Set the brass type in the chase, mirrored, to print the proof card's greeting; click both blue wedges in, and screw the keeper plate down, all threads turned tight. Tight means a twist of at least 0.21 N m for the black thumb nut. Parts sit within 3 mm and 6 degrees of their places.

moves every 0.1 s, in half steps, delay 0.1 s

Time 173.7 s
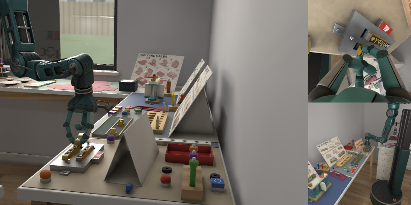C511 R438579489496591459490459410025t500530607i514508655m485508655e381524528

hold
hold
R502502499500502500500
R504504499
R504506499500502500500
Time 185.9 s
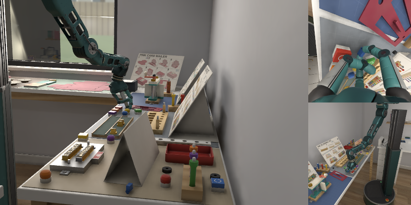C511 R464586642541591490588458477026t500530607i515509653m485509652e421508590

R501484498501498498500
R503468490503496497500
R511452468503492497500
R522446442505486495500
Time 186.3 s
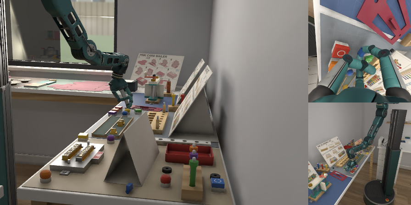C511 R465580639542590492588457479026t500530607i515509653m485509652e419512586

R531452411506480493500
R534464385505474489500
R533478370504468486500
R531490363502466484500
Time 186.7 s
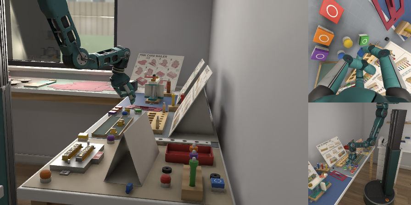C511 R471572619548587505587452493026t500530607i515509653m485509652e413521567

R525498362500466484500
R521500363496466484500
R518500360491466487500
R516500359488464491500
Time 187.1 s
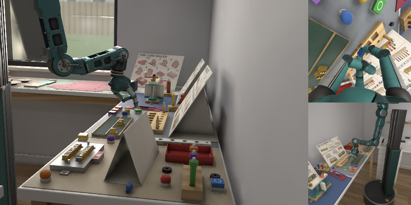C511 R476571591554582517581444514026t500530607i515509653m485509652e402525552

R514502359487464494500
R509502361485464496500
R505502360482462497500
R501502359484460500500
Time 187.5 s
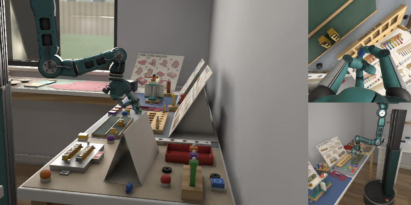C511 R478571562551582524572443540026t500530607i515509653m485509652e396526548

R497502358482458504500
R493502359483456508500
R486500361486456513500
R478500361488454515500
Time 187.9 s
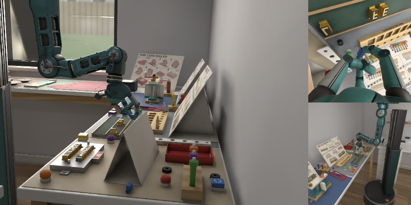C511 R475572534538587531558451565026t500529607i515509653m485509652e401525545

R471500362489452516500
R462502365494452515500
R451502368496452514500
R439502375499452512500
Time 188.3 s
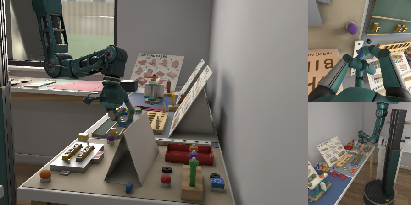C511 R467572507518591538537458583026t500530607i515509653m485509652e409523536

R432500392498456508500
R431502411498462506500
R441502434499470504500
R452502454497476503500
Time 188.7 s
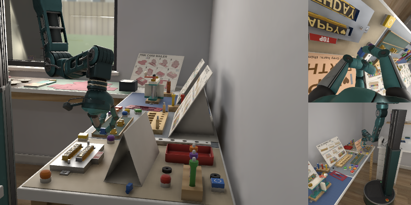C511 R453572489503591542515458590026t500530607i515509653m485509652e410522529

R468500473498484501500
R481500486
R491500494500496500500
hold
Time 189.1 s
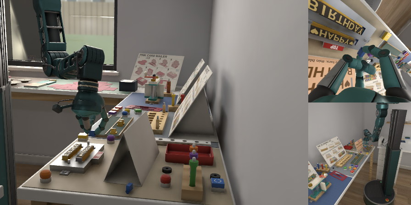C511 R448572485499591541508459591026t500530607i515509653m485509652e409522528

hold
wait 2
R501514504
R502526507
R502534509
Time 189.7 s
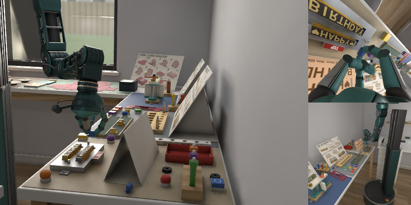C511 R449574485499591541508459591026t500530607i515509653m485509652e409522528

R500532506
R499526504
R500516500498500499500
hold
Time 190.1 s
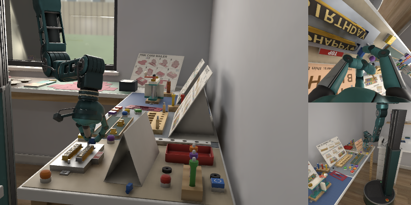C511 R449580486499591541508459591026t500530607i515509653m485509652e408522529

R500502500
hold
hold
hold
R499502498502504501500
